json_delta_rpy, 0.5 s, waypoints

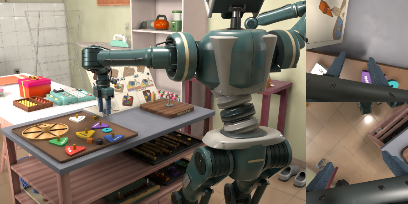R 330 -253 249, 0 0 -100, 0 100 0, 110. L 438 459 49, -1 0 -100, -87 -49 1, 51. Base. Camera -1065 612 530, 93 -25 -28, -26 -97 -1

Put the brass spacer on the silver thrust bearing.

{"right": {"position": {"x": 0.1, "y": -0.2, "z": 0.0}}, "left": {"position": {"x": 12.6, "y": 48.5, "z": -3.5}, "rotation": {"roll": 0.5, "pitch": -0.1, "yaw": 0.5}}, "base": {"forward": -0.1, "left": 0.1, "turn_left": 0.0}}
